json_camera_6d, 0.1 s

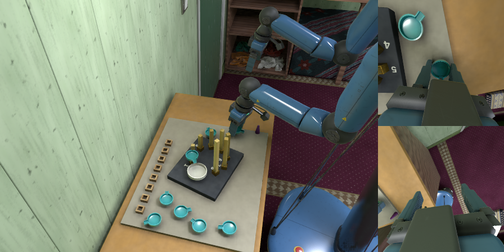R 285 -280 1421, -12 66 74, 47 -62 63, 94. L 187 11 1283, -11 64 76, 64 -54 55, 43. Camera 935, -3 -73 -69
{"right": {"position": [0.285, -0.280, 1.421], "rotation": [-0.874, -0.424, 0.235, 0.469, -0.615, 0.634], "gripper": 0.094}, "left": {"position": [0.187, 0.011, 1.283], "rotation": [-0.763, -0.543, 0.352, 0.638, -0.541, 0.548], "gripper": 0.043}}

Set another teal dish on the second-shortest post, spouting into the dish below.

{"right": {"position": [0.285, -0.280, 1.421], "rotation": [-0.874, -0.425, 0.235, 0.469, -0.615, 0.634], "gripper": 0.094}, "left": {"position": [0.179, -0.005, 1.266], "rotation": [-0.714, -0.588, 0.380, 0.693, -0.518, 0.502], "gripper": 0.033}}
